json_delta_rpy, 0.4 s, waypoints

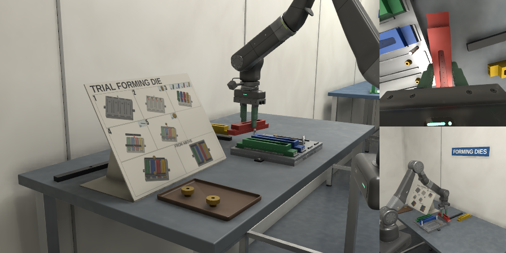R 518 -253 75, 0 0 -100, 83 -56 0, 36. Base. Camera 389 1155 358, 24 -95 -21, -97 -24 0

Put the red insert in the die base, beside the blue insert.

{"arm": {"position": {"x": -45.6, "y": 26.0, "z": 30.5}, "rotation": {"roll": 0.0, "pitch": 0.0, "yaw": -29.6}, "grip": 0.00}}
